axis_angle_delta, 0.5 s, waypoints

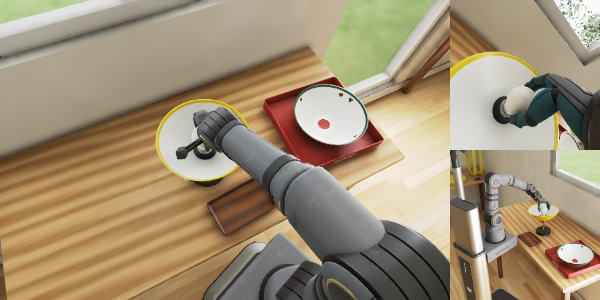R 456 -112 200, -1 1 -100, 87 -48 -1, 51, tips 12 9 104, 20 72 105, 5 72 105. Base. Camera 180 107 797, 32 -34 -88, -71 -70 1

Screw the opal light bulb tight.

position: 0.1 -0.1 0.2; rotation: -0.02 0.00 -1.00 59.7; gripper: 3.6; thumb: 0.2 1.9 -0.3; index: -0.1 -1.1 -0.1; middle: 0.0 -1.1 -0.2
base: 0.0 0.0 0.0
